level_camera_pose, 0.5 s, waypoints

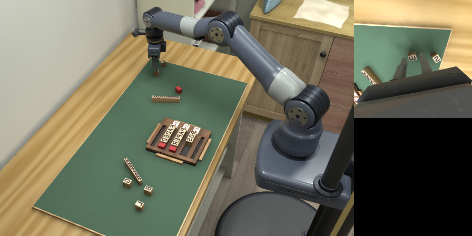R -83 1015 1363, 0 100 0, 6 0 100, 35. Base. Camera 1079, 0 70 72, 100 -1 0
R479754591500600500506500600035 B500500500

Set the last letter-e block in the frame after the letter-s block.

R479760590500600500508500600035
